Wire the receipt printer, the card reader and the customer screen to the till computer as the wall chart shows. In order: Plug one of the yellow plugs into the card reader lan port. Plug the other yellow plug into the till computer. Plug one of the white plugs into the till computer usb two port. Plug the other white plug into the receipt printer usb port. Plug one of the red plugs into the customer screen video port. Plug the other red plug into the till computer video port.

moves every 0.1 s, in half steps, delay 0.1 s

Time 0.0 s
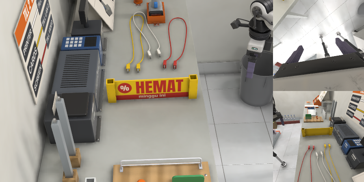C543 R588733525499600500539500592110e650702465

hold
B503502503
B512509511
B523518522
B534526532
B542533540
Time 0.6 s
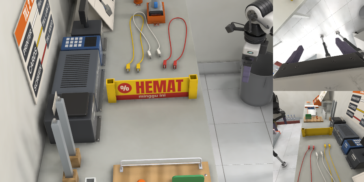C543 R580733518499600500535500594110e646702462

B547537545
B549539548
B547538547
B543535543
B537530536
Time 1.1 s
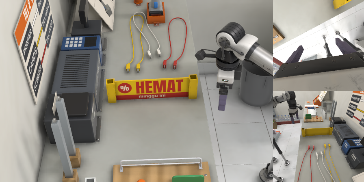C543 R554734487500600500519500598110e629702443

B528522527
B517513517
hold
hold
hold
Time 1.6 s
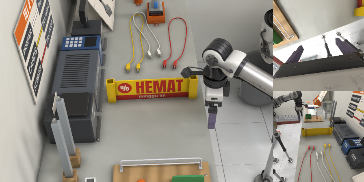C543 R545733472500600500512500599110e621702431

hold
hold
hold
R485498516500498503460e492474500
R467498534500496506460e475450501
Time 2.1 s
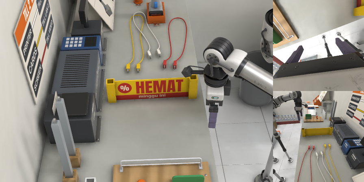C543 R544733473499600500511500599110e621700432

R446498551500496508460e448452499
R433498563502494513500
R423496574502494515460
R421496580502494515460
R420494581502492515466
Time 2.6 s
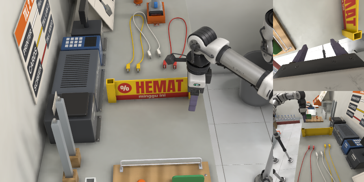C543 R529733488490599500507500600071e606692431

R418494580501492517500
R418496580501492517500
R418498580501494517500
R422512575501494514500
R429530568501494514500
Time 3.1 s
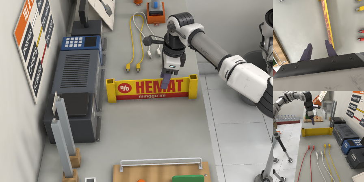C543 R507732509476597500500500600044e579685437

R450550547501496511500
R475560526
R492554509500498503500
R497540503
R500520500
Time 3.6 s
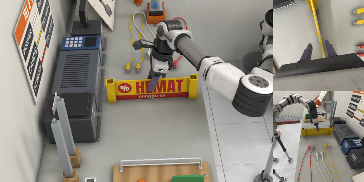C543 R498744518470596499497500600044e565687442

hold
hold
hold
R499500507500500500460
R498500514500500500460
R499500513500500500460
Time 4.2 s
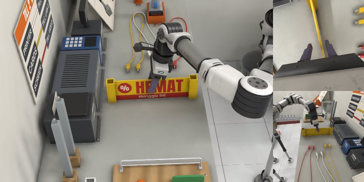C543 R498746518470595499497500600044e564688442

R500500506500500500463
R501500501
hold
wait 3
R500496497500498500500
R501490496500494500500
